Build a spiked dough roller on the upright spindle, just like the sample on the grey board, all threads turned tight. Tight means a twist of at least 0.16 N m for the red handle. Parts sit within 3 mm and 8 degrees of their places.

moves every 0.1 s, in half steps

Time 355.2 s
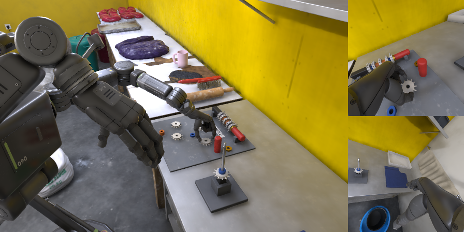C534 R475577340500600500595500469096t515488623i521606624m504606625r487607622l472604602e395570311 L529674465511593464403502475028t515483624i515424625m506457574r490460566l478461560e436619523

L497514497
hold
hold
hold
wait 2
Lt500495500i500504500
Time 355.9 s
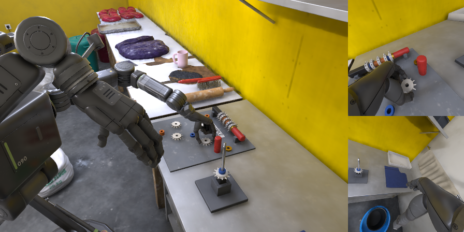C534 R475577340500600500595500469096t515488623i521606624m504606625r487607622l472604602e395570311 L529676465511593464403502475028t515483624i515423625m506457574r490460566l478461560e436620523

hold
Li500504500
Lt500496500i500504500
Lt500496500i500504500
Li500499500
Lt500496500i500499500
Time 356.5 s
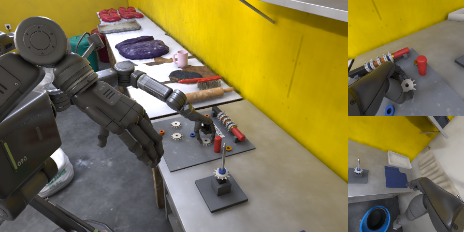C534 R475577340500600500595500469096t515488623i521606624m504606625r487607622l472604602e395570311 L529676465511593464403502475022t516478624i515426625m506457574r490460566l478461560e436620523

Lt500495500
Lt499500500i500501500
Lt500492498i501509498m500500499r500500499l500500499
Lt501483496i502518496m500500497r500500497l501500497
Lt502476493i503524493
L499492499m500500497r500500497l501499497
L499478499m500500497r500500497
L499450496t501479495i502520495m500500497r500500497l500500498e500482503
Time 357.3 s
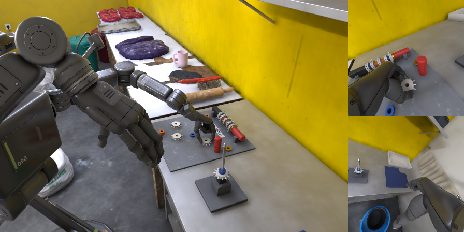C534 R475577340500600500595500469096t515488623i521606624m504606625r487607622l472604602e395570311 L529675465511593464403502475021t516478625i516427625m506456570r490460562l479460556e436619523

L499422490t500486497i500513497m500500497r500500497l500500498e503474500
L500404475t500489498i500511498m500500497l500500498e507472493
L504398455500502500500m500500497r500499497l500499498e517470480
L504402435500506500500m500500497l500499498
L507408424500510500500l500499498
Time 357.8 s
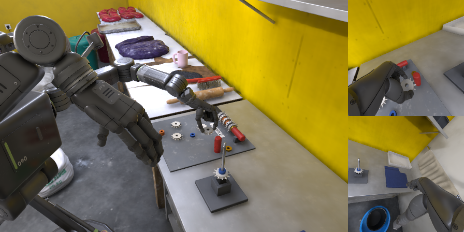C534 R475576340500600500595500469096t515488623i521606624m504606625r487607622l472604602e395570311 L530653457511593464403502477021t515478625i515427625m506456565r490459558l478459553e440612520

L508414420500512500500m500499498r500499499
L507414418500512500500
L506414419500512500500e535464447
L507412418500512500500r499499499l500499499e535458438
L507416418500512500500
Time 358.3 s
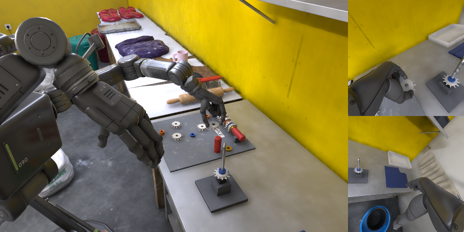C534 R475577340500600500595500469096t515488623i521606624m504606625r487607622l472604602e396571311 L532635440507593463401502486022t515478625i515427625m506455563r490458557l478459551e449605507

L507414412499512499500
L507428412499512499500
L509438408501510499500
L508452414501508499500
L504468429
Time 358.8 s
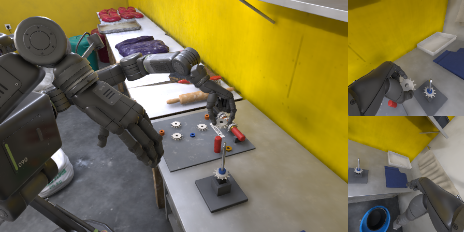C534 R475577340500600500595500469096t515488623i521606624m504606625r487607622l472604602e395571311 L535616416503593463400502496022t515478625i515427625m506455563r490458556l478458551e456596488

L501480455e508482456
L499490479
L500494494
L499496499
hold
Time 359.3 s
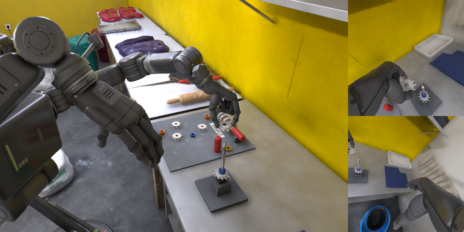C534 R475577340500600500595500469096t515488623i521606624m504606625r487607622l472604602e395571312 L535614410503593463400502497022t515478625i515427625m506455563r490458556l478458551e457594482

hold
hold
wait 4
L497498503
hold
hold
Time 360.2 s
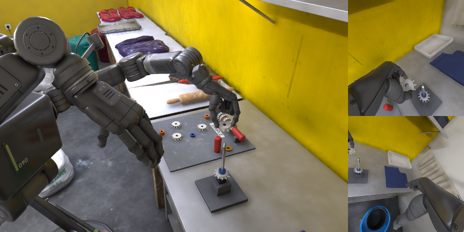C534 R475577340500600500595500469096t515488623i521606624m504606625r487607622l472604602e396571312 L535614410503593463400502497022t515478625i515427625m506455563r490458556l478458551e457594482

hold
L495498483
L493498465
L494498448
L492500443
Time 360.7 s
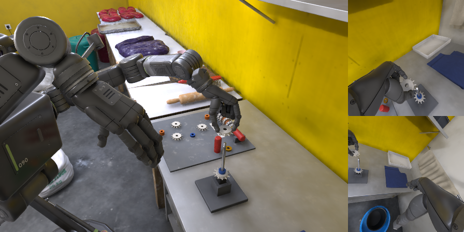C534 R475577340500600500595500469096t515488623i521606624m504606625r487607622l472604602e396571312 L535614403503593463400502497022t515478625i515427625m506455563r490458556l478458551e457594478

L494508456
L495518472
L497524489
L497526497
L496528501
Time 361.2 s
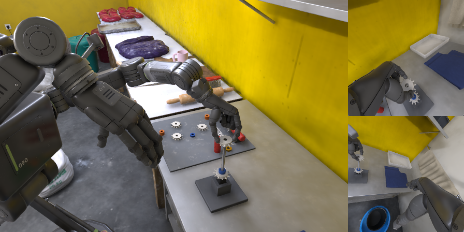C534 R475577340500600500595500469096t515488623i521606624m504606625r487607622l472604602e396571311 L534620398503593463400502497022t515478625i515427625m506455563r490458556l478458551e458596474

L496530501
L499532501e501512507
L499538501e503514506
L497550500e503520509
L497566500e504530510
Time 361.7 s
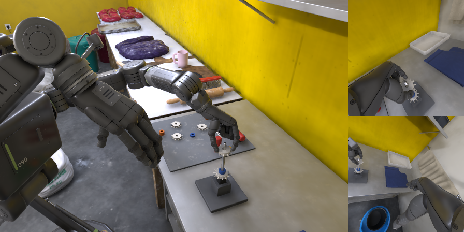C534 R475577340500600500595500469096t515488623i521606624m504606625r487607622l472604602e395571311 L534629398504593463400503497022t515478625i515427625m506455563r490458556l478458551e459600477

L499570501
L499568501
L497562500
L497552500
L497538500
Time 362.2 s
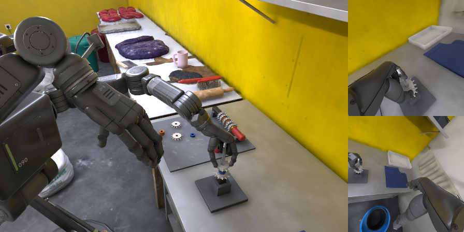C534 R475577340500600500595500469096t515488623i521606624m504606625r487607622l472604602e395571311 L534646398503593463400502497022t515478625i515427625m506455563r490458556l478458551e460607479

L497526500
L497512500
hold
Lt501487497i502512498r500499500
Lt500488497i501511498
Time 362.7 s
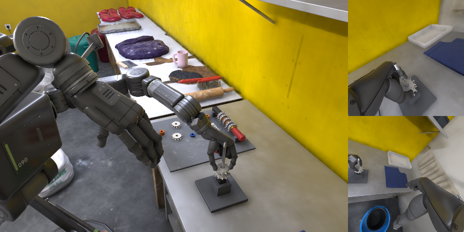C534 R475577340500600500595500469096t515488623i521606624m504606625r487607622l472604602e395571311 L534649398504593463400502497022t516478625i515427626m506455563r490457556l478458551e460609479

L497500500i501511498
Lt500489498
Lt500490498i501510498l500501501
Lt500497499i501504499m500501505r500500503
Lt499504500i500498500m500499507r500502505l501503505
Lt499507500i500495500m500501509r500503508l501502508
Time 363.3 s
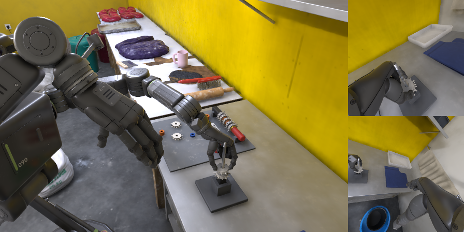C534 R475577340500600500595500469096t515488623i521606624m504606625r487607622l472604602e395571311 L534649398503593463400502497023t515479624i515426625m506455569r490458560l478461554e460609479

Lt500508500i500494500m500501507r500502506
Lt500507500i500495500m500501504r500501504
Lt500504500i500499500r500500502
Lt499500500
L498490507t500498500i500501500
L498478516
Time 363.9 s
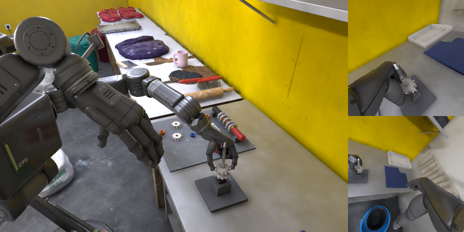C534 R475577340500600500595500469096t515488623i521606624m504606625r487607622l472604602e395571311 L534649398503593463400502497032t515486624i515421625m506457574r490460566l478461559e460609479

L492476538
L482484565e485494559
L469498589e473498587
L453510595e465504598
L439520598e455512605
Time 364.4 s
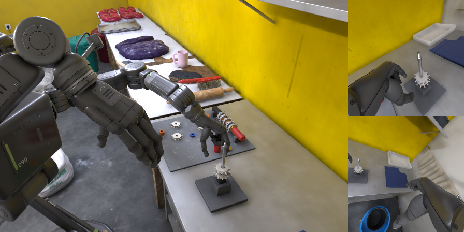C534 R475577340500600500595500469096t515488623i521606624m504606625r487607622l472604602e395571311 L529647414504593463400503497031t515485624i515421625m506457574r490460566l478461559e455608496

L435524597500502500500e446518605
L433524595e440514597
L432524594
L433522592500502503500
L435526594
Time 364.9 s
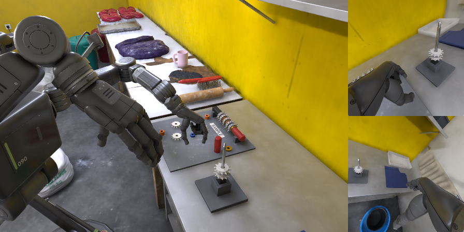C534 R475577340500600500595500469096t515488623i521606624m504606625r487607622l472604602e395570311 L513654438504593463400503497031t515485624i515421625m506457574r490460566l478461559e439612520

L436522592
L433524595500502500500
L435522594
L433524595
L433524595501502501500
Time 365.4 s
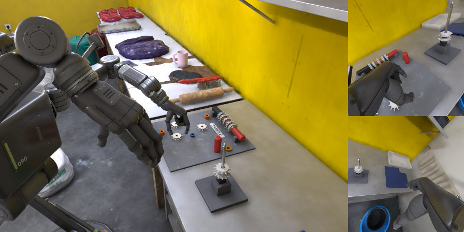C534 R475577340500600500595500469096t515488623i521606624m504606625r487607622l472604602e395570311 L497660462503593462400503499031t515485624i515421625m506457574r490460566l478461559e416615538

L435524594e392510544
L436522590e396510534
L439522584e401510524
L449514571500502500500
L462512553
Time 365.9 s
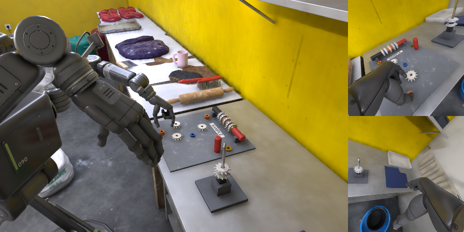C534 R475576340500600500595500469096t515488623i521606624m504606625r487607622l472604602e396571311 L482666484503593462400503500031t515485624i515421625m506457574r490460566l478461559e391617545

L477508531
L490504513
L497500503
hold
hold
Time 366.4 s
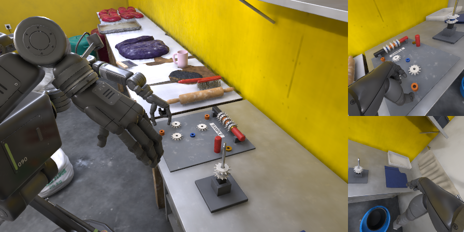C534 R475577340500600500595500469096t515488623i521606624m504606625r487607622l472604602e396571311 L479667489502593463400502500031t515485624i515421625m506457574r490460566l478461559e386617546

hold
hold
hold
L500498497
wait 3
L499508484t500495500i500505500
L498520475
L496528473i500505500
